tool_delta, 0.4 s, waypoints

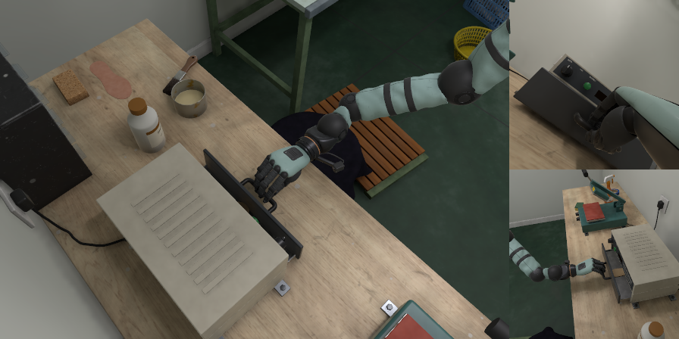R 25 884 440, -57 66 -49, -49 -75 -44, 5, tips 14 37 124, 21 56 126, 5 57 125, -12 58 122, -29 52 109. Base. Camera 941, -1 86 50, 100 1 0

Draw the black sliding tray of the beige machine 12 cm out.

R500462457503500500495t504530485i499482492m500491495r500494498l500501500 B500500500
